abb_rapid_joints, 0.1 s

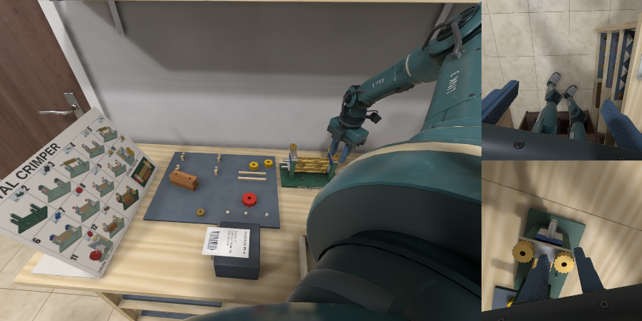R joints -28 112 -29 71 -40 49 67, 292 -679 127, 0 0 -100, -96 27 0, 33. L joints 101 77 -87 121 -81 100 -105, 360 329 298, 0 0 -100, 49 -87 0, 110. Torso joints 508. Base. Head -42 41. Camera 92 -56 594, 56 -51 -66, -67 -74 0
T_ROB_R: MoveAbsJ [-28.1,112.4,-29.2,71.1,-39.9,48.9,66.7], vmax, fine, tool0;
T_ROB_R: g_MoveTo 33.4;
T_ROB_L: MoveAbsJ [100.6,76.7,-86.9,121.5,-81.0,99.9,-105.1], vmax, fine, tool0;
T_ROB_L: g_MoveTo 110.0;
Set_torso [508.1];
Set_base [0.0,0.0,0.0];
Set_head [-42.0,41.0];

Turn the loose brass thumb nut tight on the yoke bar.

T_ROB_R: MoveAbsJ [-22.8,109.4,-29.4,71.4,-46.8,51.1,42.4], vmax, fine, tool0;
Set_base [0.1,0.1,0.0];
